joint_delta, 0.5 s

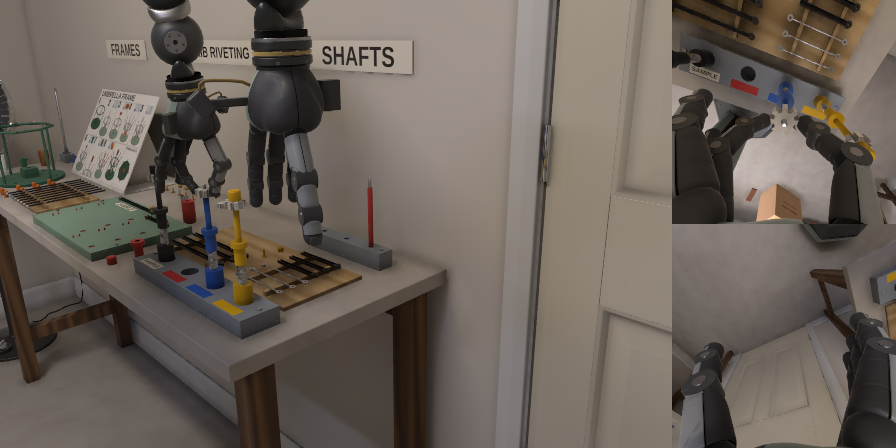R joints -39 133 22 112 -54 21 52, 483 -374 274, 0 0 -100, 0 100 0, 126, tips 0 -75 145, 23 74 147, 0 74 147, -23 74 147. L joints 107 8 -115 112 -68 5 -40, 437 20 210, 7 6 -100, 63 -78 -1, 26, tips 0 23 145, 23 -78 145, 0 -21 146, -23 -78 145. Torso joints 834. Base. Camera 325 -989 465, 30 90 -32, 94 -33 -4

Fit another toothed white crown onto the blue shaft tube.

L500500500500500499501502t500501500i500500500m500499500r500500500 B500500500
